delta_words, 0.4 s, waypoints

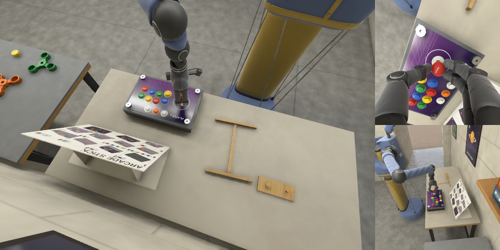R -36 650 425, 0 100 0, 9 0 -100, 25, tips 0 -24 177, 15 23 177, -15 23 178. Base. Camera 765, -1 92 40, 100 1 0

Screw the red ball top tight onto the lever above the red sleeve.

R right 3 down 1 cw 40 close 14t500508497i500496499m500494499 B500500500
